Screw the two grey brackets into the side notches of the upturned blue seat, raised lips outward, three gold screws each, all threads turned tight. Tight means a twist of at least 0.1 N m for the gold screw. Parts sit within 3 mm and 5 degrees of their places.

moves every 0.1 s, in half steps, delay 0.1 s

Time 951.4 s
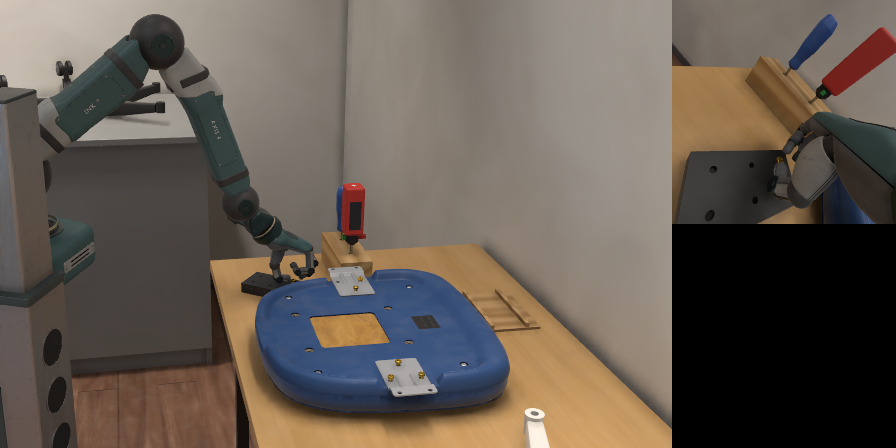C520 R480689684505600502592495540007t518531606i518564608m507543574e418558652

hold
hold
Rt500504501i500495500
hold
Ri501495500
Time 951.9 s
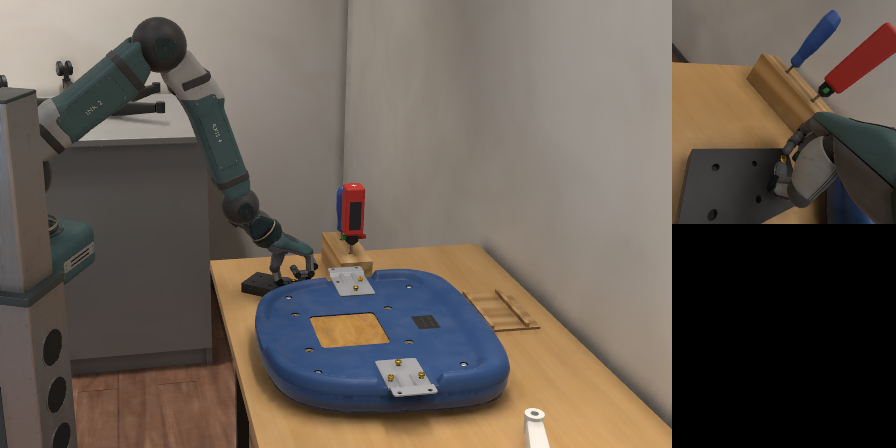C520 R480690684505600502592494540003t518534606i518560608m507543574e418559653

R500502500t500502500i501495500
Ri501495500
Rt500498499i500499499
Rm500500498
R500498500
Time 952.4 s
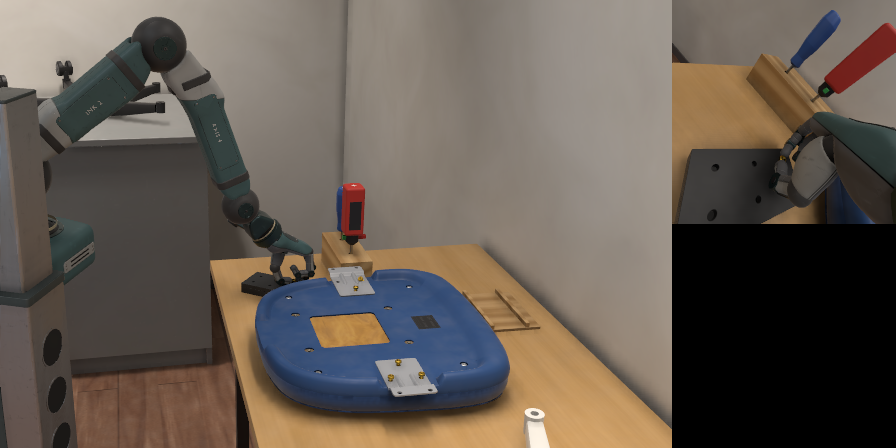C520 R480690684505600502592495540002t517533605i519557607m507543574e418559653

R500492500t500501500i500499500m500500497
R500486500i500498500
R500482500
R500474500
R500470500
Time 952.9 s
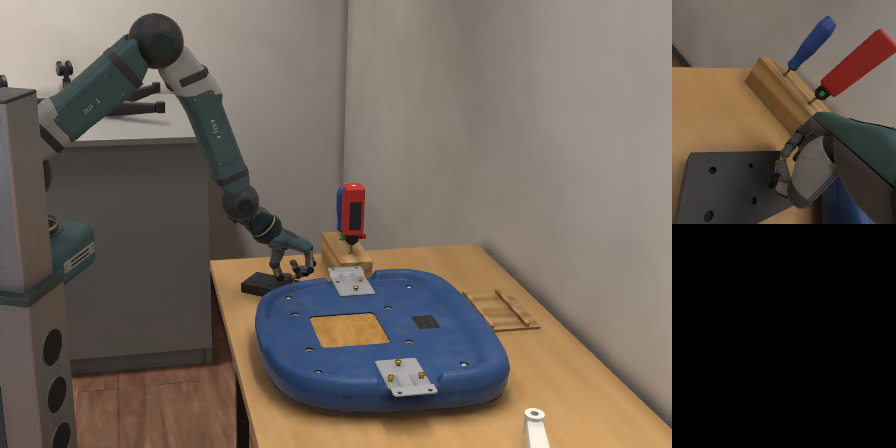C520 R480686684505600502592494540001t517534606i518557608m507543571e416556652

R500480500
R500492500
hold
hold
R503456499
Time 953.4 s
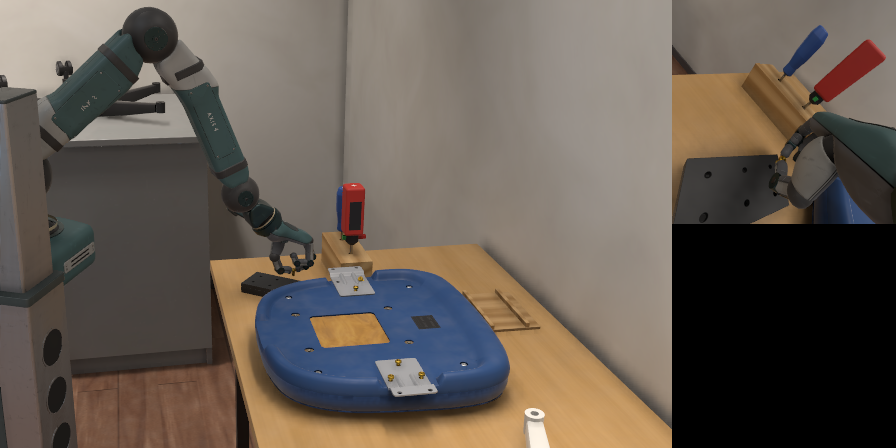C520 R480684684505600502592494540001t517534606i518557608m507543571e415555651

R509416493500502500500
R528408469499508502500
R548436447498514506500
R569466429498518506500
R577488421498520506500
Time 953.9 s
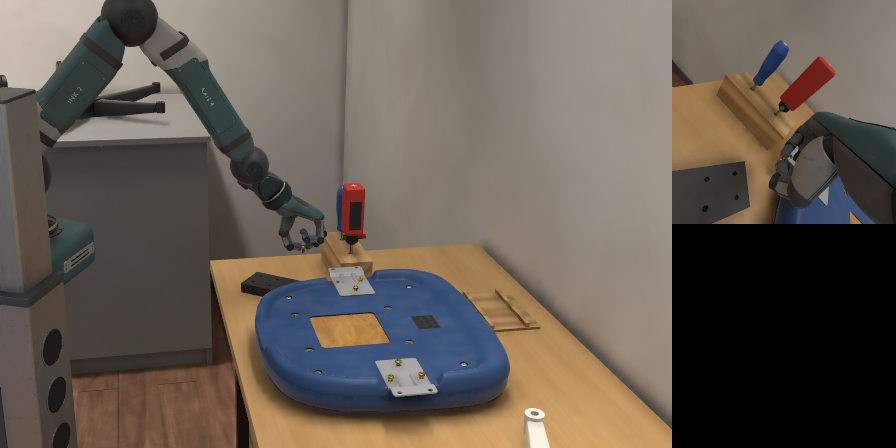C520 R487667676503600501594497533001t517534606i518557608m507543571e408547645

R575506420498520506500
R568518426499516504500
R545534450499510502500
R522544474500506500500
R506532489500502500500
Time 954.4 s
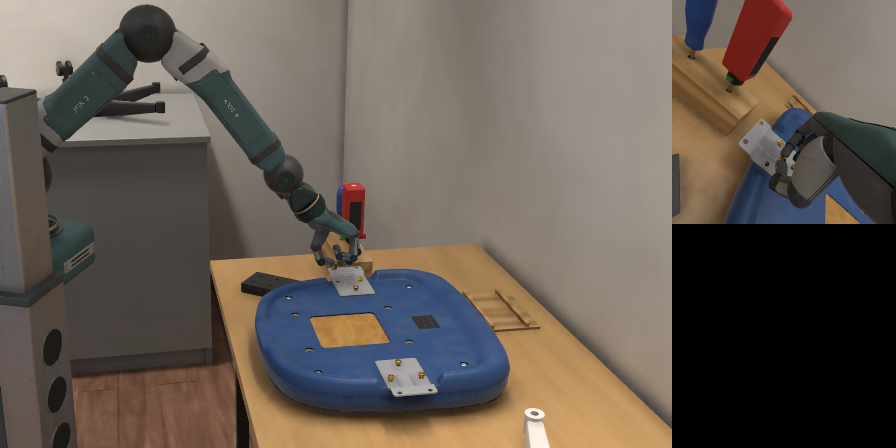C520 R502673660499600500598501520001t517534606i518557608m507543571e418554639

R502512494
R501500498
hold
hold
R501504504
R501508509500498500500
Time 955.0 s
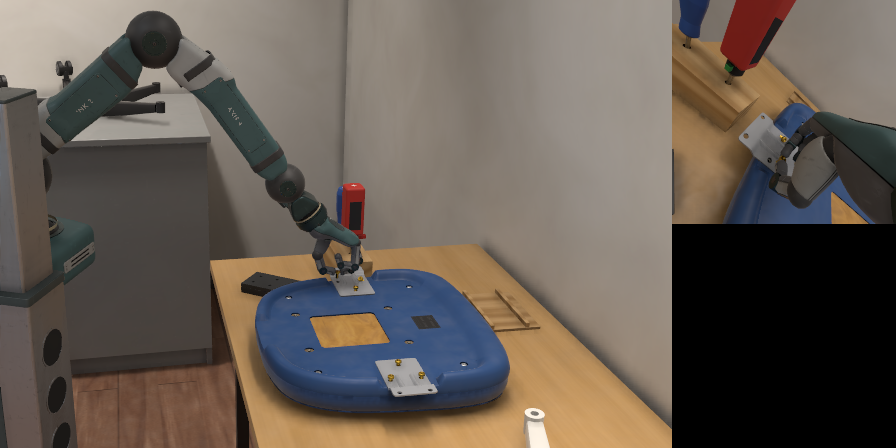C520 R503674660499600500598501520001t517534606i518557608m507543571e419555639

R500512511
R501512509500498500500
R500510506
R501508504
hold
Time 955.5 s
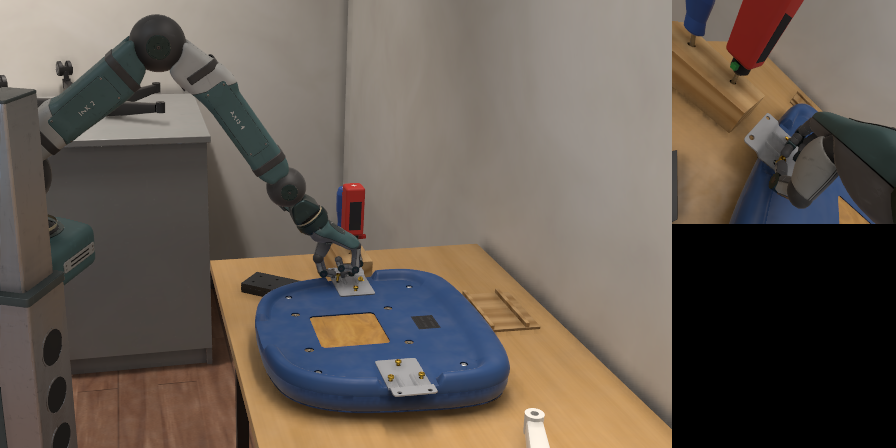C520 R503677662499600500598501521001t517534606i518557608m507543571e421557640

R500502500
hold
hold
R498502499
R499504497
hold
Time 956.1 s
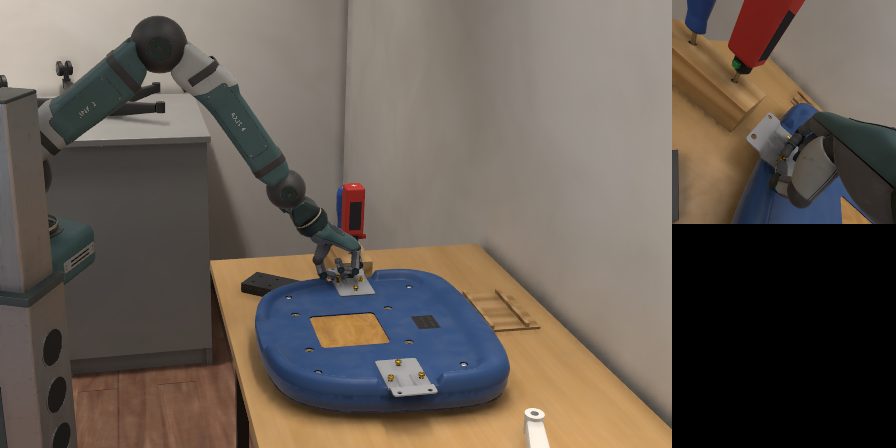C520 R503678662499600500598501521001t517534606i518557608m507543571e421557640

hold
hold
R500502500
R501502503
hold
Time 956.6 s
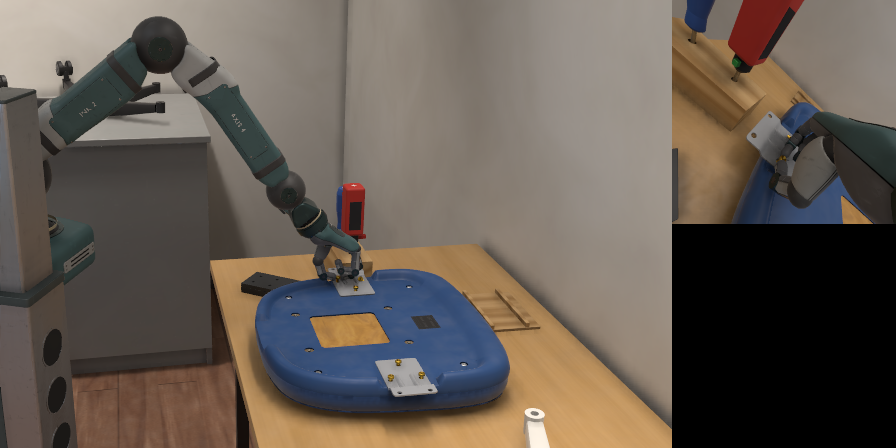C520 R503678662499600500598500521001t517534606i519557608m507543571e421557640

hold
hold
hold
R499502497
Ri500499500
Rt500499500i500501500
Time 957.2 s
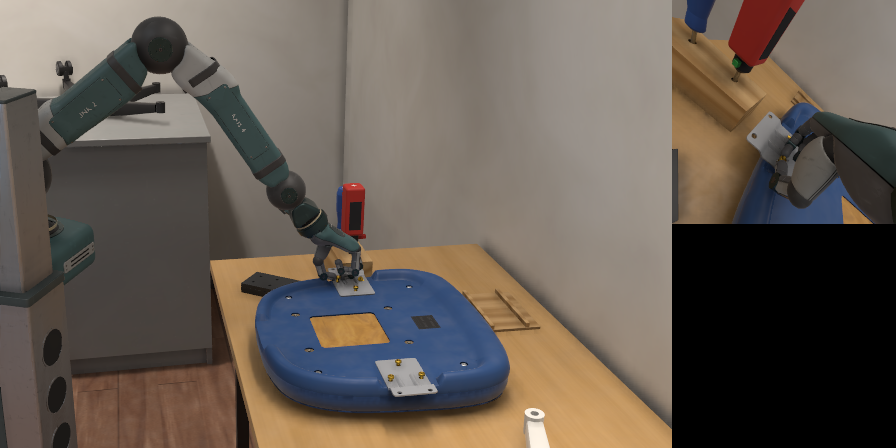C520 R503678662500600500598500521001t517534606i519557608m507543571e421557640

Rt500496502i500504500
Rt500495501
hold
R500502500
Rt500497500
hold
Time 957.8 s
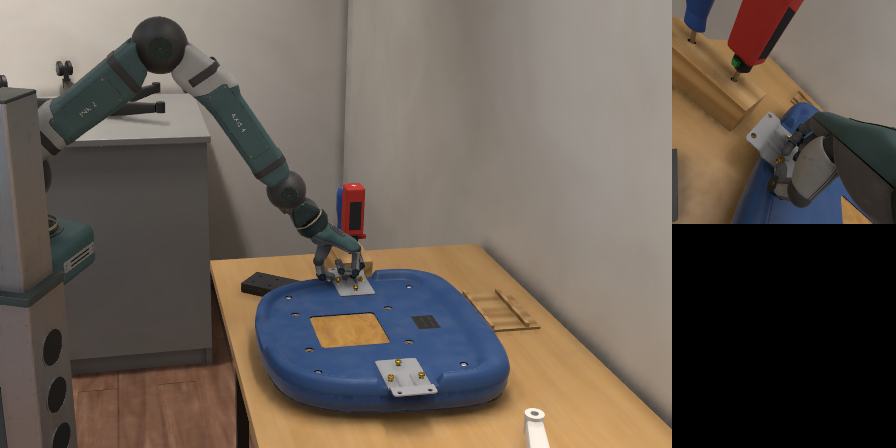C520 R503678662499600500598501521006t517531605i519560608m507543571e421557640

R498500499t500497501
hold
R498496499
R498490499t500498501
R500476494
R504468489500502500500t500502500i499503500m500500501
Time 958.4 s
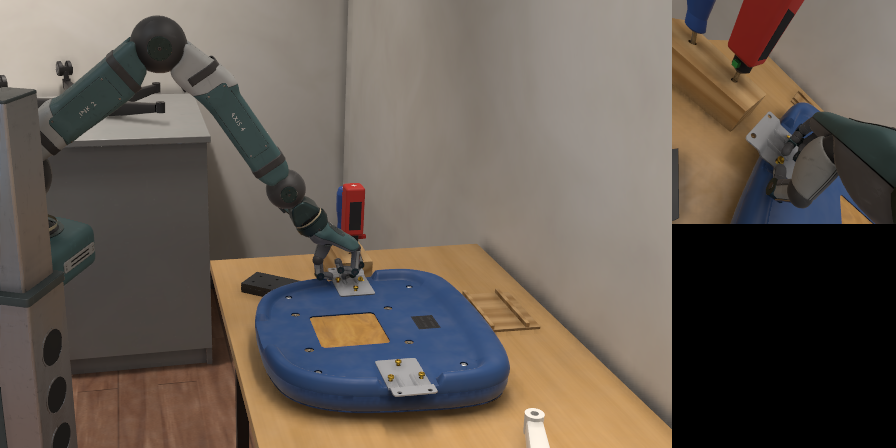C520 R503677661499600500598501521009t517528606i519561608m507543571e420556640

R506476489m500500502
Rm500500503
hold
hold
R491488497507510498500
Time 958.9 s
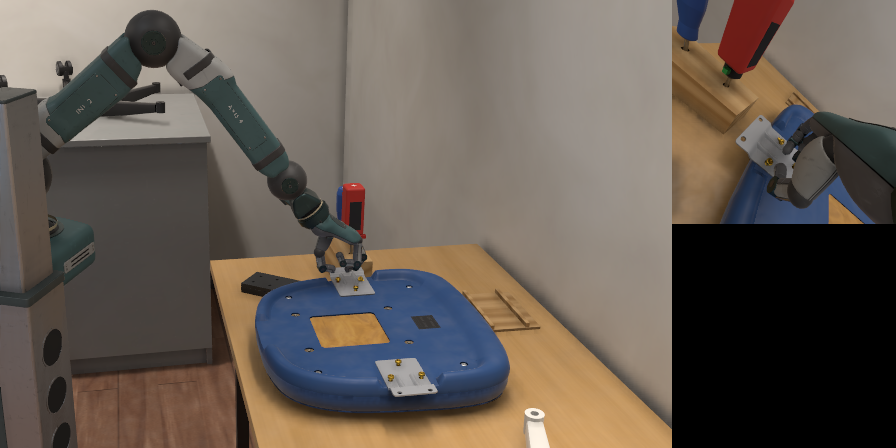C520 R503673660499600500598501520008t517530606i518564608m507543574e419554639

R480480495515520499500
R475480493520526498500
R475490491520526498500
R475496491522526499500
R473498493522528499500
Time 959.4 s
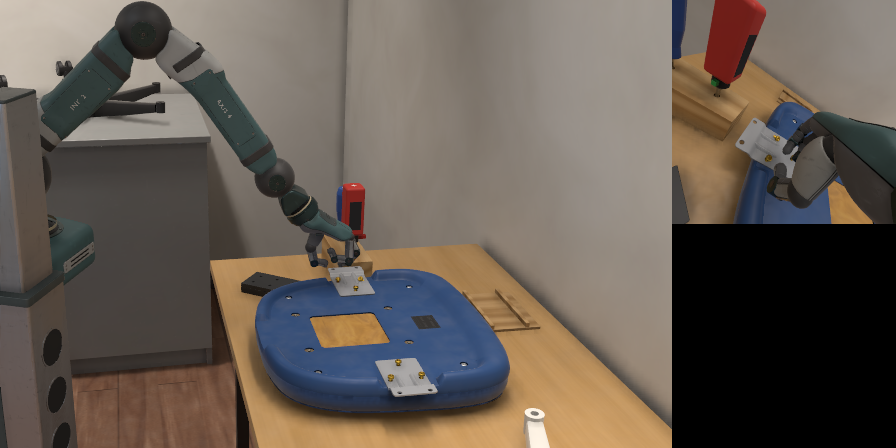C520 R499670659502599514600498501008t517530606i518564608m507543574e414550637

R471498492522528499500
R473498493522526499500
R475498493522526499500
R473498493522526499500
R473498493522526497500
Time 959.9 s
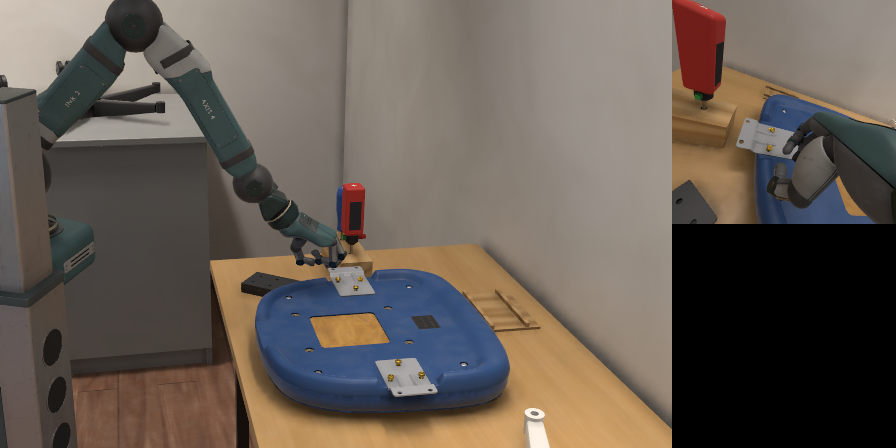C520 R492669658508594532597499477008t517530606i518564608m507543574e410547636

R473498493522526497500
R473500493522524499500
R475498493520522498500
R480498495515516499500
R487498495511512500500
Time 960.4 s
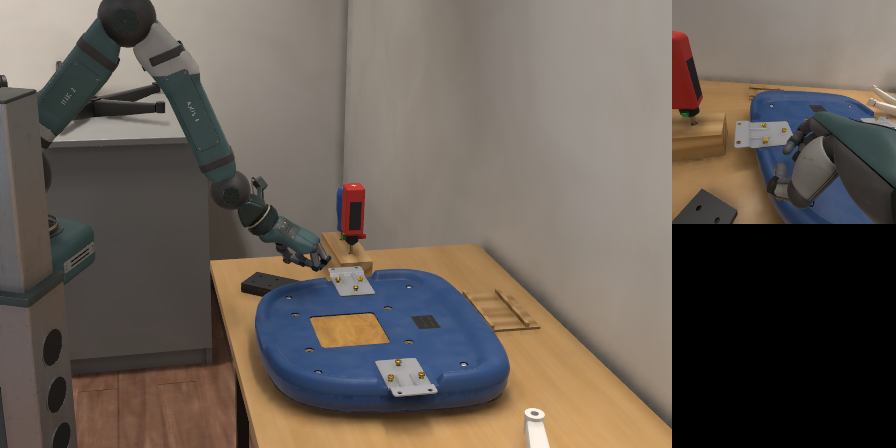C520 R486668657518587545591503459008t517530606i518564608m507543574e408545635

R494500498506508500500
hold
hold
hold
B503500497
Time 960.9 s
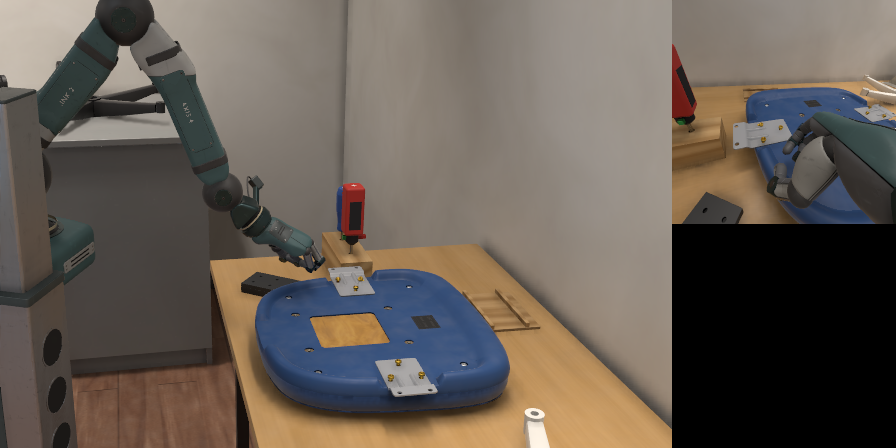C520 R485668656521585549589505454008t517530606i518564608m507543574e408545635

B513500488
B528499475
R501502503 B542499462
B553498452
R501500498 B560497445
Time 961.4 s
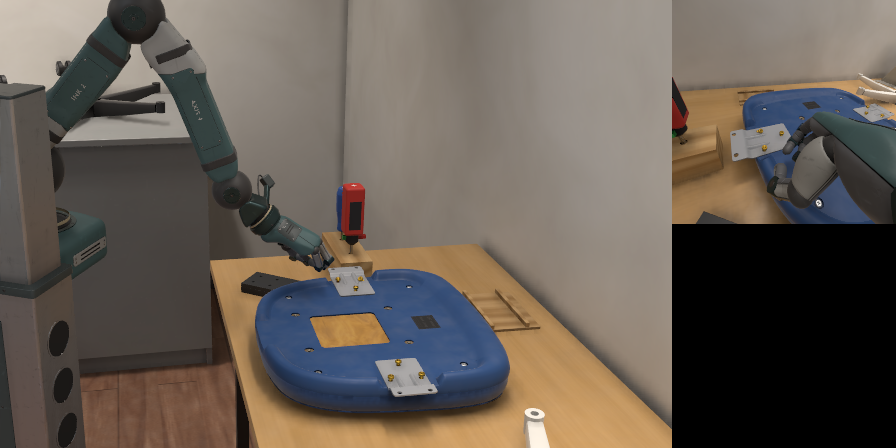C520 R492668658525585547584505446008t517530606i518564608m507543574e414545644

B563497441
B563497444
B558497448
B550498454
B538498465
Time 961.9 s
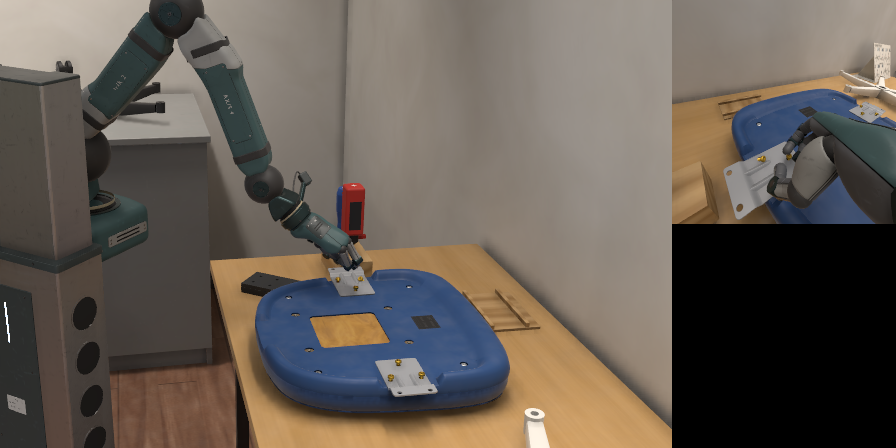C520 R507668660533585541572505431008t517530606i518564608m507543574e426545659

B525499478
R498500500
R498500502
hold
R500500500500500500500
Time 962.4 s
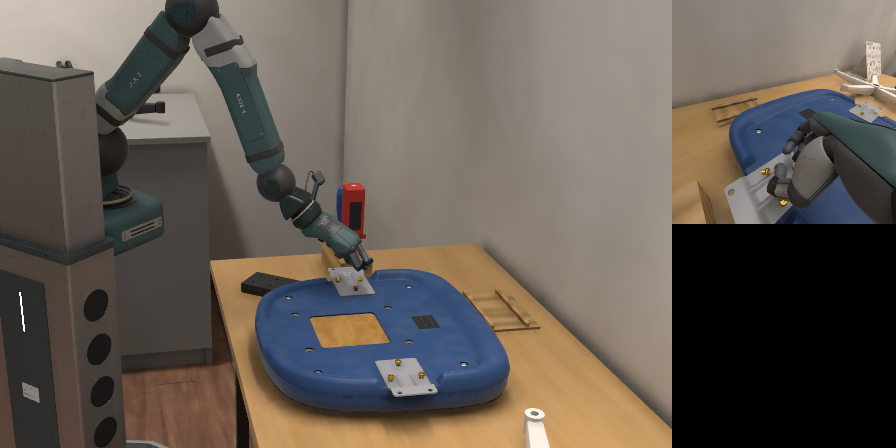C520 R511668660535585540569505428008t517530606i518564608m507543574e432545664

hold
hold
hold
hold
R506520512500498500500
R512538520500494500500
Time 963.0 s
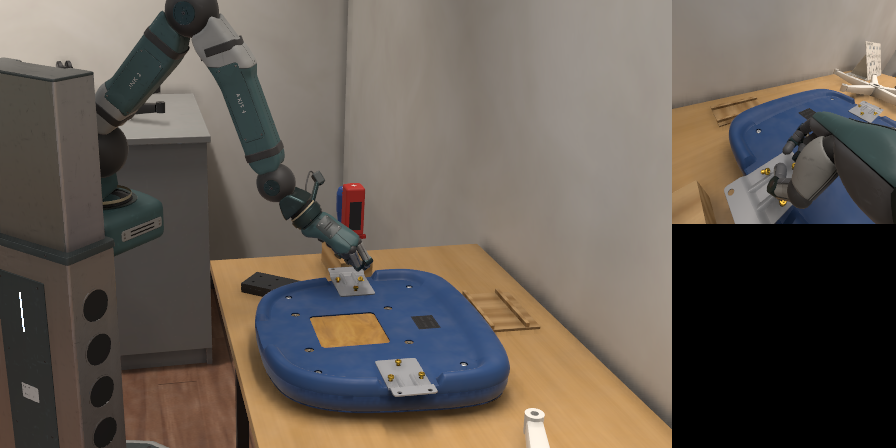C520 R511668660535585540569505428008t517530606i518564608m507543574e433546664

R514540520
R510526512
R502516506500498498500
R500512504
R500510502
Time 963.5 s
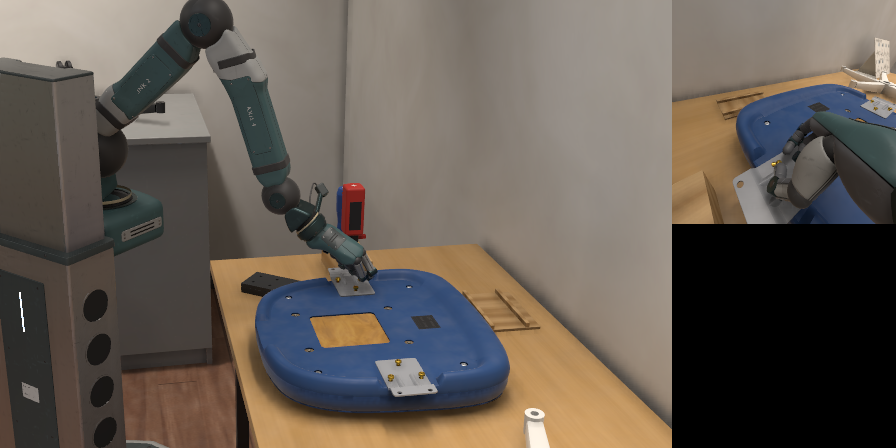C520 R513676664534585541571505430008t517530606i518564608m507543574e439551665

R500508500
R500510498
R500510500
R500506500
hold
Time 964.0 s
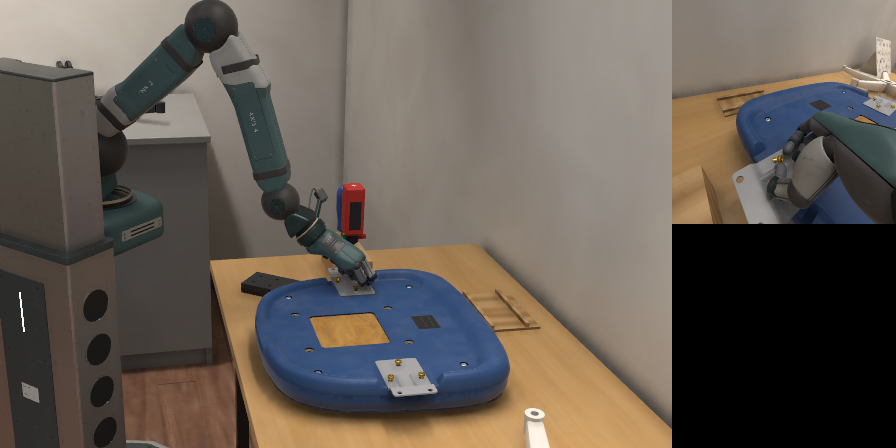C520 R514678664534585541571505430008t517530606i518564608m507543574e441552665

hold
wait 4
R502500500
R504502502t501505500i501495500
hold
Rt500504500i500495500
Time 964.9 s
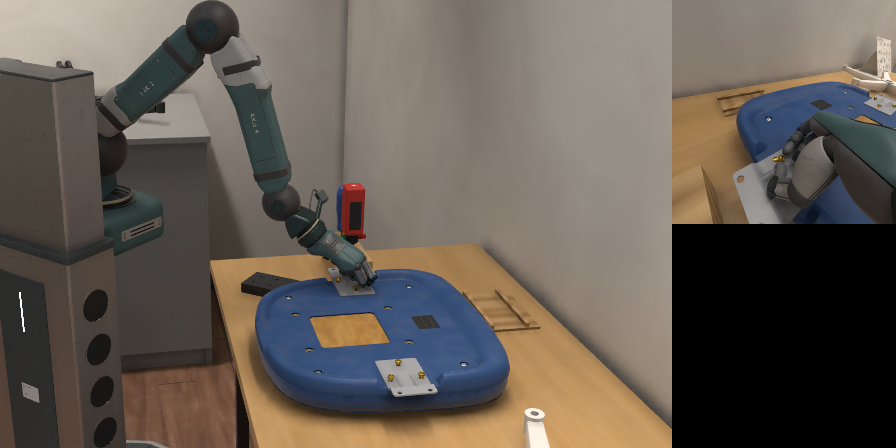C520 R514678664534585541571505430005t518532606i518561608m507543574e441552665

R500500500i500495500
Rt500502500i501495500
Rt500502500i501495500
hold
Rt500500499i500499499m500500499
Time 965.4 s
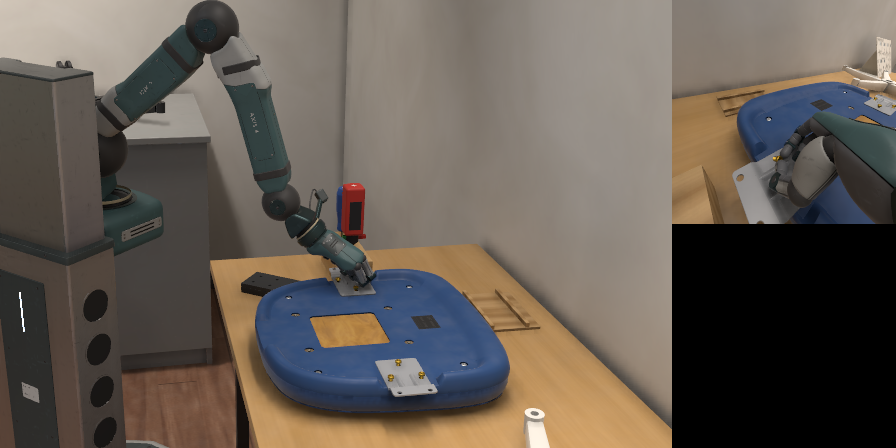C520 R514678664535584541571505430000t517535606i519555609m507543574e441552665

Rm500500498
hold
Rm500500498
hold
hold
R500498500
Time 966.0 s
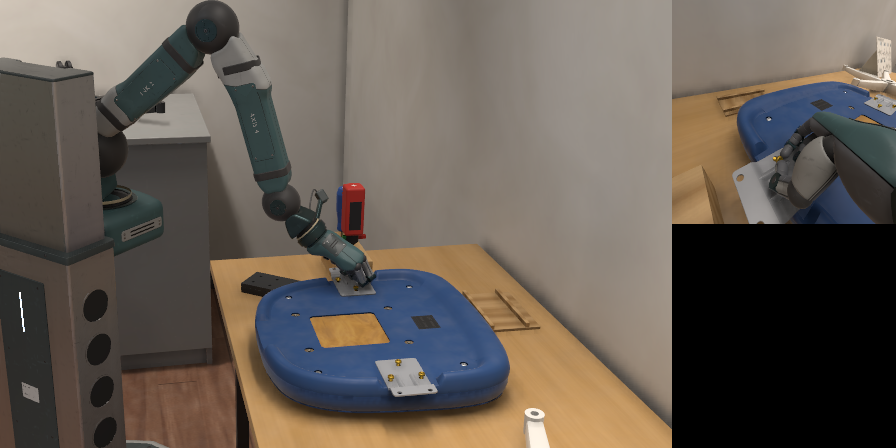C520 R514678664534585541571505430000t517534606i519555608m507543571e441552665

hold
R500496498
R498494498
R498492498
R498490500
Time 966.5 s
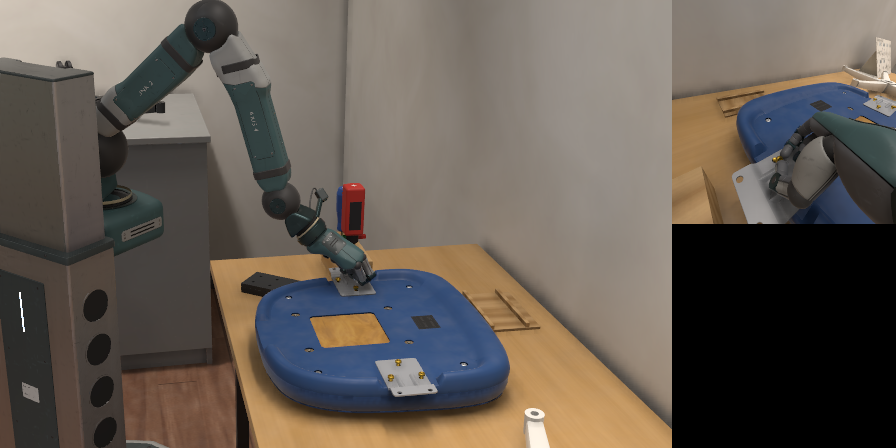C520 R514677664535585541571505430000t517534606i519555608m507543571e441552665

R500488500
R500488500
hold
hold
hold
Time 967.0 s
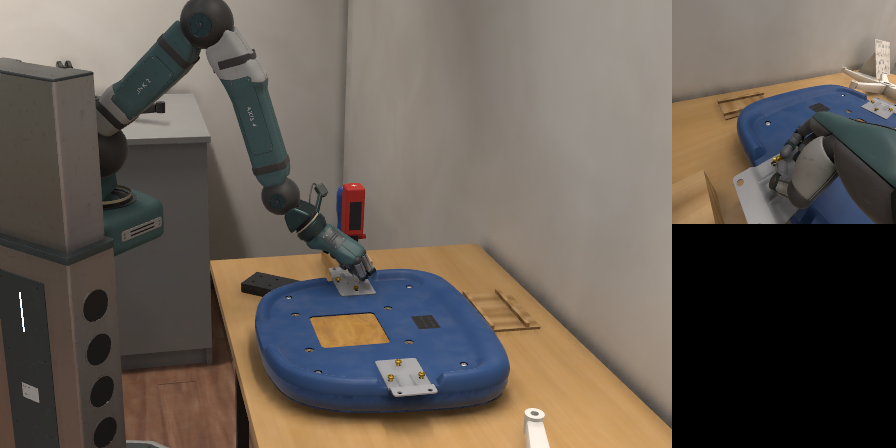C520 R514675664534585541571505430000t517534606i519555608m507543571e439550665

R502492500494494504500
R502484500490488506500
R502484500488486508500
R502492500486484510500
R502498500486484510500
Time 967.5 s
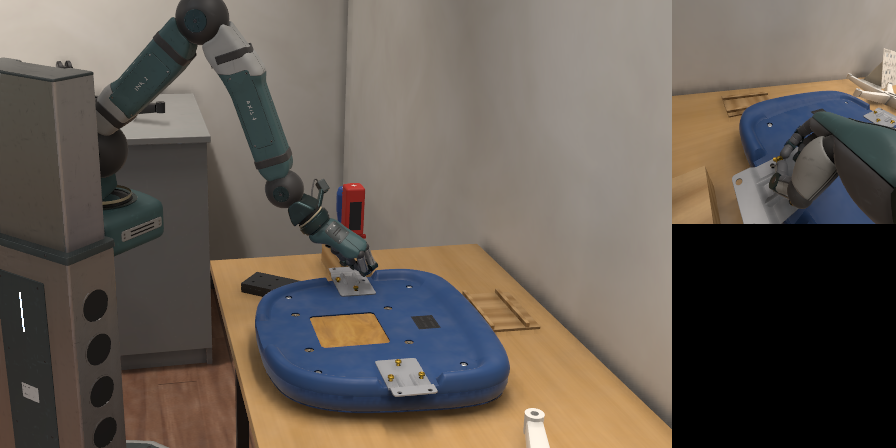C520 R514673663526589536577503437000t517534606i519555608m507543571e436548665

R502498502486482508500
R502498502486482508500
R504498500488484508500
R502498500488484510500
R502498502488482508500
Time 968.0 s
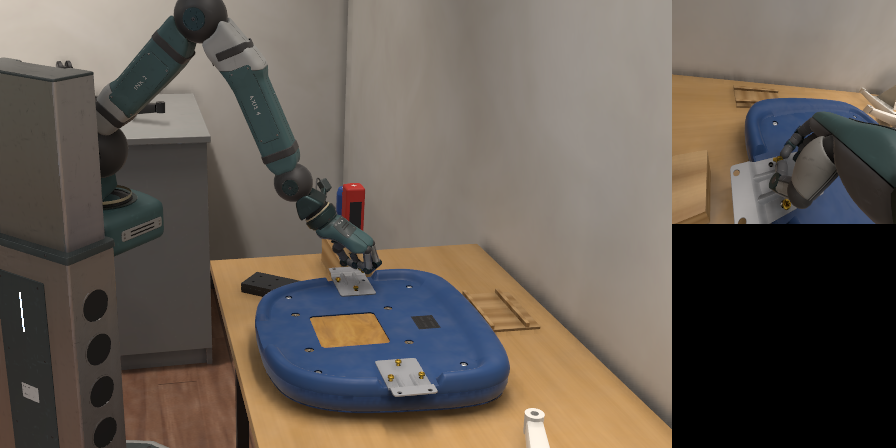C520 R514673663516594529585502447000t517534606i519555608m507543571e436547666

R502498502488482508500
R502498500488482508500
R502498500488482508500
R502498502488482508500
R502498502488482508500
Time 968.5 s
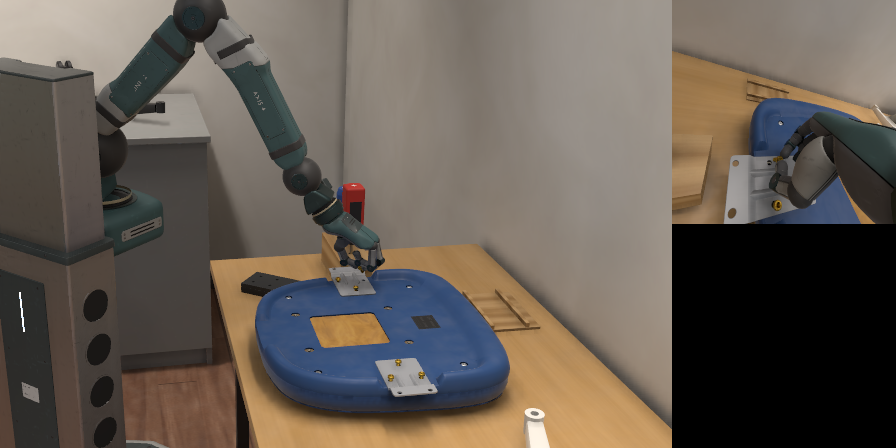C520 R514672663503598519593504463000t517534606i519555608m507543571e435547666

R504498502488482508500
R502500502488482508500
R502500502490480508500
R502498500490480508500
R502498500490482508500
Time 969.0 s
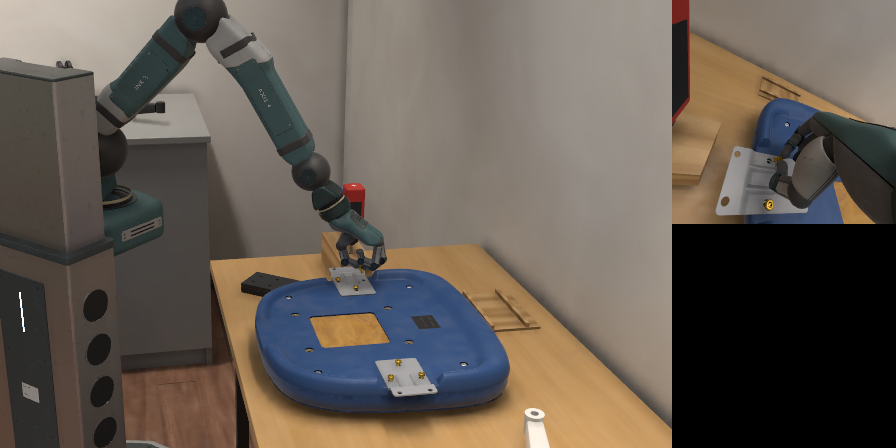C520 R514672663494599509597508478000t517534606i519555608m507543571e436547667

R502500502490482508500
R502500502490480508500
R500500502490480508500
R500498500490480508500
R502500500490480508500
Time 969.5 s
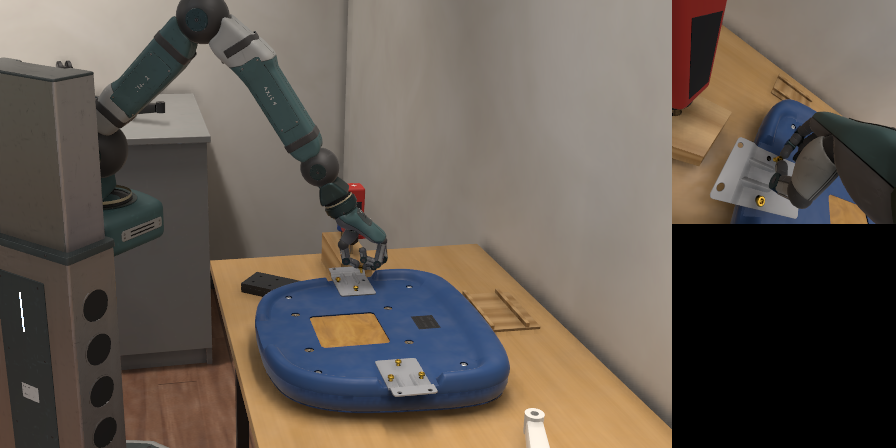C520 R514672663486599498599513494000t517534606i519555608m507543571e437548667

R502500502490480508500
R502500502492480508500
R500498502492482508500
R500500500492482506500
R500502500494484504500
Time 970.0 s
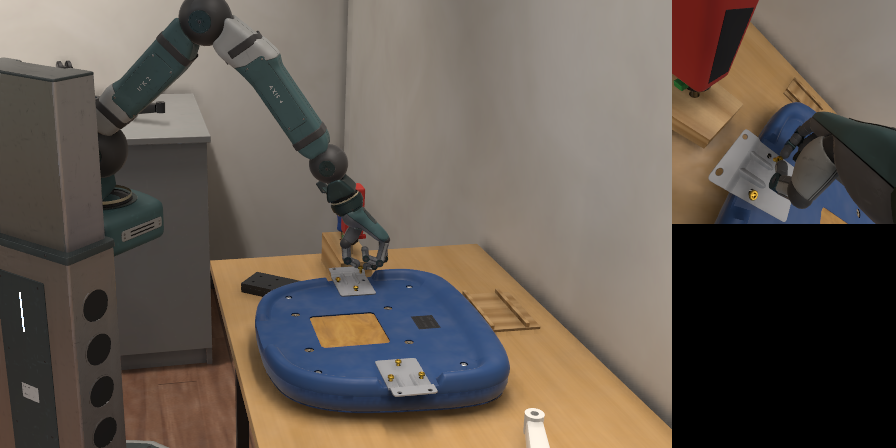C520 R514672663481598489598520509000t517534606i519555608m507543571e438549668

R500508502496490504500
R500512502
R500510500500498500500
hold
R500500500
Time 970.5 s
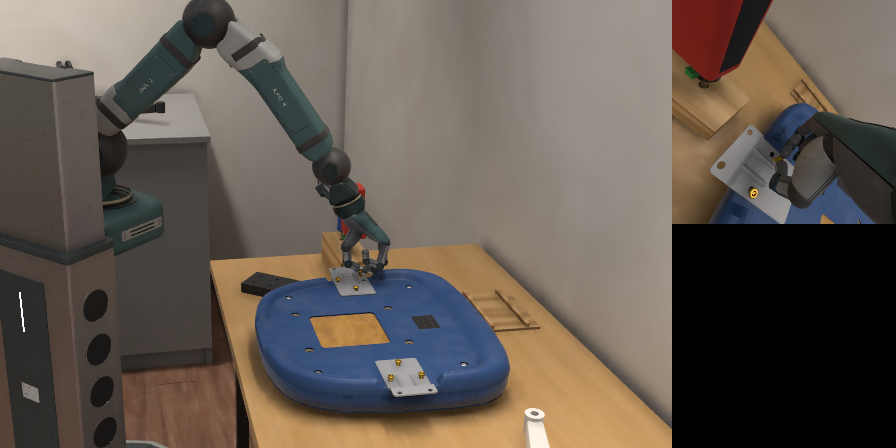C520 R514674662480597484596522515000t517534606i519555608m507543571e439550668

R500500500500500500500
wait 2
R504502504
R508506506500498500500
R506508506
R504506504
R500506502
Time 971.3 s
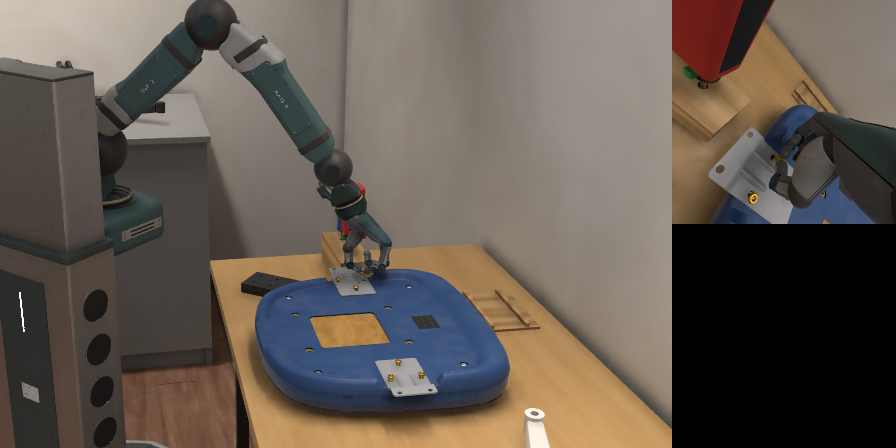C520 R515675663480597484596522515000t517534606i519555608m507543571e440551668

R500506500
R500506500
R500502500
hold
hold
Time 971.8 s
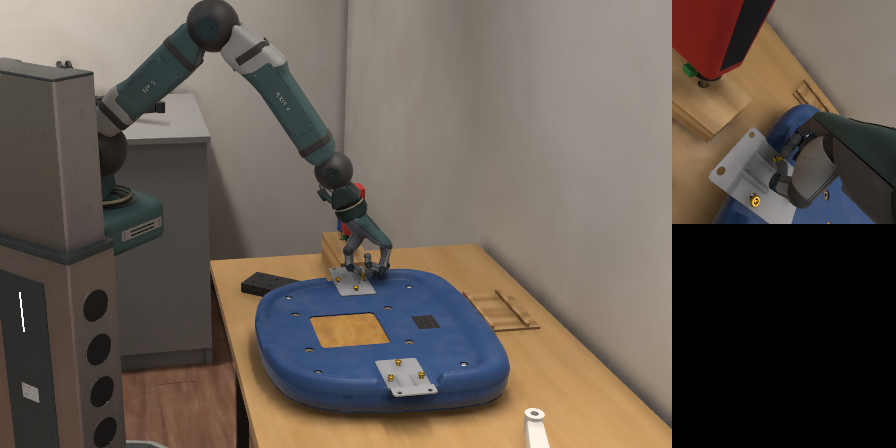C520 R515676664480597484596522515000t517534606i519555608m507543571e441552668

hold
R498502500
hold
hold
R500502500i500499499m500500499
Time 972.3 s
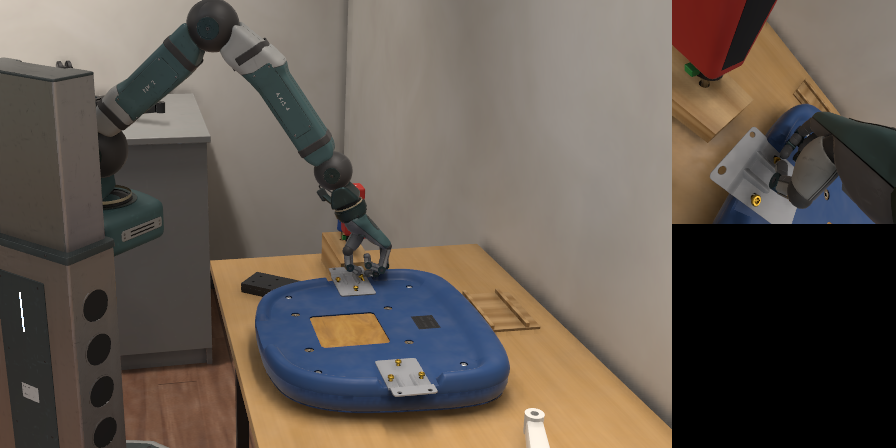C520 R515676664480597484596522515000t517534605i519555608m507543571e441552668

hold
R500502500t500504501i500496500m499500504
hold
Rt500504501
R500496500t500501500i499505500m500501501
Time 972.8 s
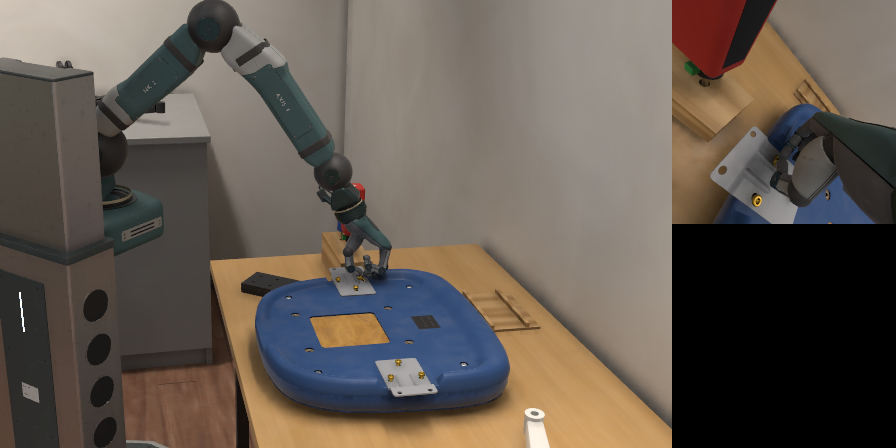C520 R515677664480597484596522515000t517537606i519552608m506543574e441552668

R498486500500502498500i499506500
R496476498502504496500t500499500
R492476496504510494500i500502500
R488478494506516490500
R482480492508522484500
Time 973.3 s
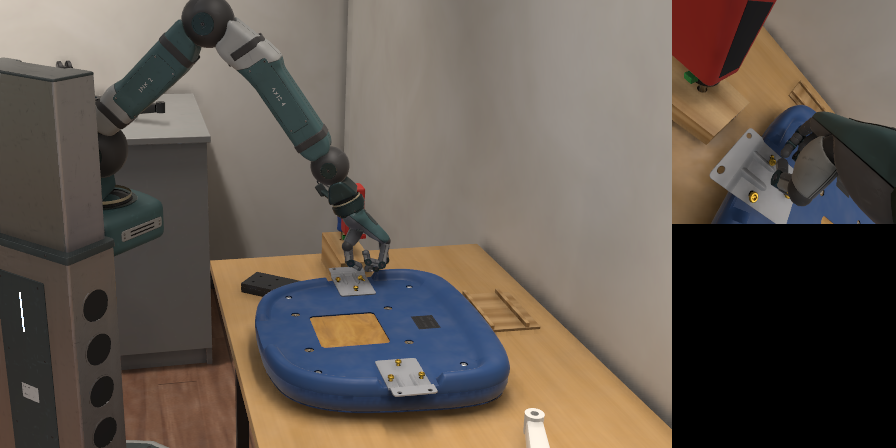C520 R514673663483598487598519511000t517537607i519557608m506544574e437548668

R480476492510524482500
R478478492510524482500
R480480492510522482500
R484484492508518486500
R490488494506512490500
